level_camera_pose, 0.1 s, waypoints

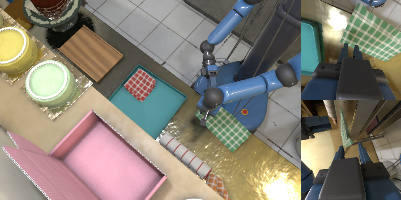R 253 1245 482, 10 30 -95, -10 95 29, 45. L 199 1193 344, 0 100 0, 84 0 -54, 20. Base. Camera 2078, -5 94 33, 100 5 0
R563811370510530405490595529045 L550798336500600500584500446020 B500500500

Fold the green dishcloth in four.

R565812369503530405498595530045 L554796334500600500596500473020
